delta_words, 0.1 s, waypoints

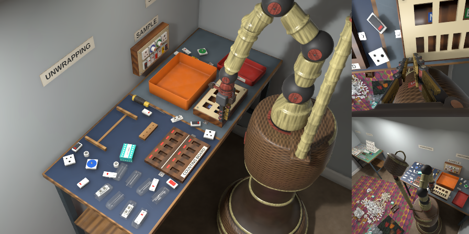R 227 1410 1251, 0 100 0, 61 0 79, 15. Base. Camera 1474, 0 75 66, 100 0 0

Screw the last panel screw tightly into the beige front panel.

R up 1 near 1 cw 2 close 15 B500500500
